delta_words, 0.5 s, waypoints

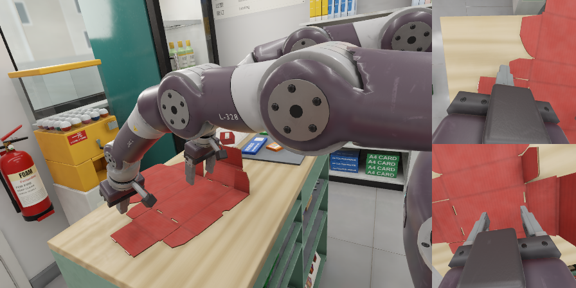R -100 370 707, -23 95 23, 70 0 72, 70. L -309 383 594, -38 85 37, 70 0 71, 0. Base. Camera 432, -5 37 93, 99 14 0

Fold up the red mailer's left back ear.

R left 4 down 47 near 4 tipright 1 L left 4 down 33 away 3 tipaway 3 tipleft 2 B500500500
